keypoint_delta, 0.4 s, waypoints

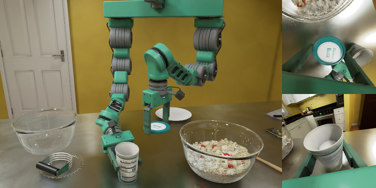R -39 432 631, 40 25 -88, -91 0 -41, 68. L 58 344 738, 0 100 0, -65 0 -76, 95. Base. Camera 488, 0 29 96, 100 0 0

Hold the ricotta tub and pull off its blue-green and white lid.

R500500500492500497507500504 L534577610553502487451499521 B500500500
